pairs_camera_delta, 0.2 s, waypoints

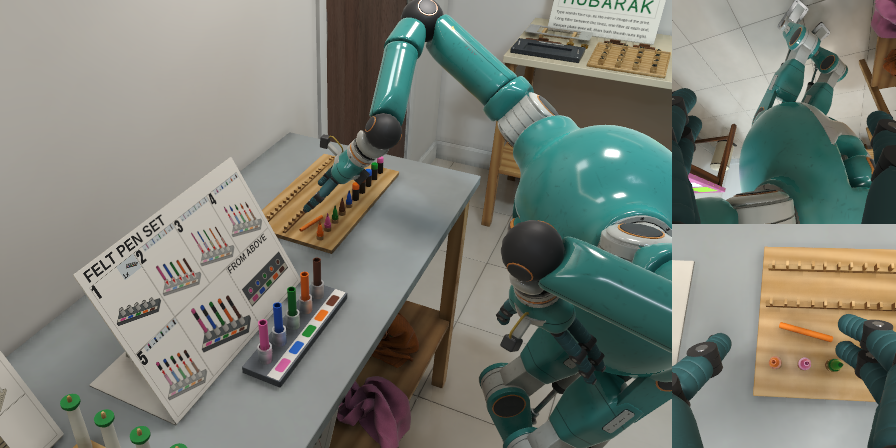R -40 -65 1467, -57 51 64, 37 -53 76, 83, tips 0 -51 146, 12 49 147, -12 49 147. L 305 171 954, 31 60 74, -68 -40 61, 126, tips 0 75 145, 12 -74 147, -12 -74 147. Base. Camera 888, 0 -83 -56

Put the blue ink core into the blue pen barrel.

R: position x=+2 y=-28 z=+51 rotation rx=-4.2 ry=+4.8 rz=-8.8 thumb thumb_x=+0 thumb_y=+0 thumb_z=+0 index index_x=+0 index_y=+0 index_z=+0 middle middle_x=+0 middle_y=+1 middle_z=+0 | L: position x=+0 y=+0 z=+0 rotation rx=-0.1 ry=+0.1 rz=+0.0 | base forward=+0 left=+0 turn_left=+0.0
